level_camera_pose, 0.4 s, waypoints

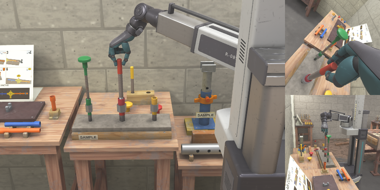R -103 475 1325, 2 100 0, -99 2 10, 15, tips 16 33 122, 24 63 123, 6 62 123, -8 31 78, -18 32 70. Base. Camera 1566, -1 43 90, 100 2 0
R474619581502600500401502510015t500500500i500500500m500500500r500500500l500500500 B500500500

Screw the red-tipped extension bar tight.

R474619581501600499434502575000t502521492i498491497m500491495r500498493l501498493
